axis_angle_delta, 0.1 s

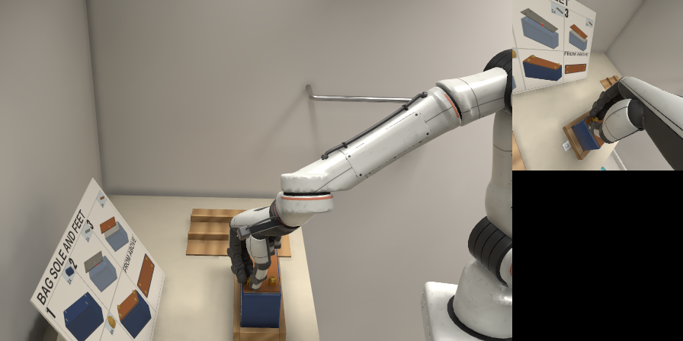R 566 104 140, 0 -1 -100, 65 -76 0, 11, tips 21 50 176, 34 81 178, 9 84 177, -14 57 90, -30 56 81. Base. Camera 431 1059 862, 12 -89 -45, -99 -16 4

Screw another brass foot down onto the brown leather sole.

position: -0.1 -0.2 0.1; rotation: 0.01 -0.03 1.00 18.2; gripper: 1.0; thumb: 0.0 0.2 0.0; index: 0.0 0.1 0.0; middle: 0.0 -0.1 0.0; ring: -0.1 0.0 0.4; little: 0.0 0.0 0.3
base: 0.0 0.0 0.0
